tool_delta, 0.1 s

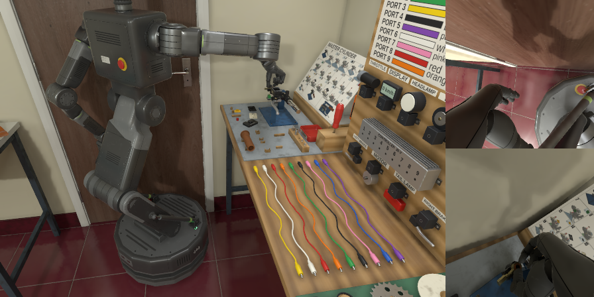R 260 545 1447, -1 100 -1, 77 1 64, 4, tips 18 33 107, 18 59 108, 7 44 67, -10 42 60, -21 41 54. L -604 952 1264, 38 83 -41, 71 -54 -45, 96, tips 15 12 123, 21 -106 124, 4 -106 125, -13 -107 122, -28 -104 102. Base. Camera 1484, 0 54 84, 100 0 0

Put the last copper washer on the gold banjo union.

R500500500500500500502t500499500i500502500m500499503r500499503l500499502 L500500500i500500500m500500500 B500500500
